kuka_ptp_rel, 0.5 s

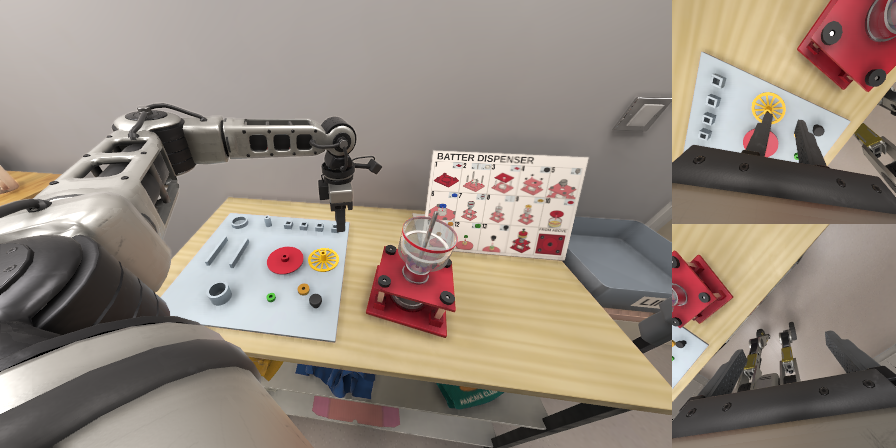R joints 116 48 -93 115 -67 97 -112, 365 -172 330, 0 0 -100, 0 -100 0, 110. L joints 95 63 -98 98 -88 84 -11, 455 321 182, 3 -3 -100, -72 -69 0, 33. Torso joints 466. Base. Head 39 39. Camera 107 54 531, 60 49 -63, 63 -78 0

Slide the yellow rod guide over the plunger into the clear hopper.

R: PTP_REL {A1 -0.06, A2 0.05, A3 -0.03, A4 0.05, A5 -0.07, A6 -0.06, A7 -0.01}
L: PTP_REL {A1 -8.37, A2 1.48, A3 -6.70, A4 -7.09, A5 -3.49, A6 -12.09, A7 -17.35}
